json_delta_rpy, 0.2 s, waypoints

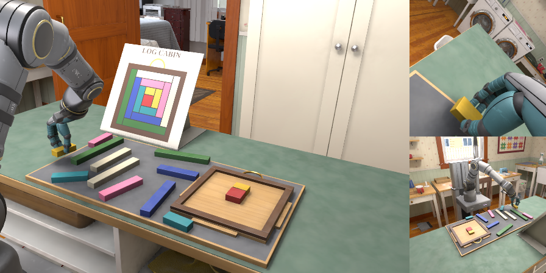R 436 242 54, 0 0 -100, 11 99 0, 20, tips 13 22 104, 18 54 105, 3 54 105. Base. Camera -163 -468 466, 82 41 -39, 45 -89 4

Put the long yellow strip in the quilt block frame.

{"arm": {"position": {"x": 15.9, "y": -110.3, "z": 21.3}, "rotation": {"roll": -1.2, "pitch": 0.5, "yaw": -15.1}, "grip": 0.06, "thumb": {"thumb_x": 0.8, "thumb_y": 8.0, "thumb_z": -1.6}, "index": {"index_x": -0.3, "index_y": -4.6, "index_z": -1.4}, "middle": {"middle_x": 0.1, "middle_y": -1.9, "middle_z": -0.7}}, "base": {"forward": 0.1, "left": 0.0, "turn_left": 0.0}}
